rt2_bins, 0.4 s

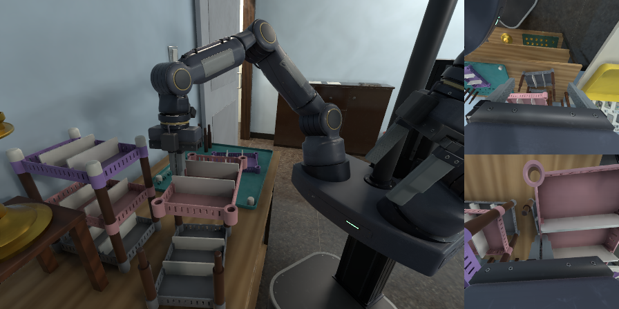R 579 -164 994, 7 11 -99, -80 60 1, 2. L 337 157 1104, 29 -29 -91, 71 70 0, 110. Base. Camera 683 299 1273, -43 -79 -43, -88 48 0

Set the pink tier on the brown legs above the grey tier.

0 169 153 114 128 127 145 255 128 128 128 128 128 128 0 128 128 128
